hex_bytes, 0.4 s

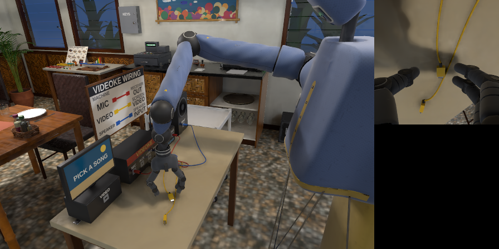R -105 701 864, 3 100 -3, 97 -2 25, 71, tips 0 -47 175, 15 46 176, -15 46 176. Base. Camera 747, -1 42 91, 100 3 0

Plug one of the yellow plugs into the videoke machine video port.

7FE7EB8098248057F789F800800800800800800800800800800800800
